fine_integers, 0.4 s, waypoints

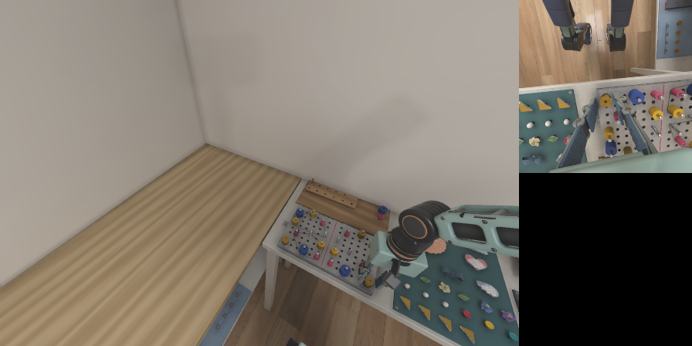R 358 66 43, 0 1 -100, -27 96 1, 35. Base. Camera -13 185 646, 60 45 -66, 60 -80 0
35813,6596,4329,-4282,31098,92,3486,0,0,0

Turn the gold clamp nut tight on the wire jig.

35728,6604,4301,-5154,30961,89,0,12,8,0
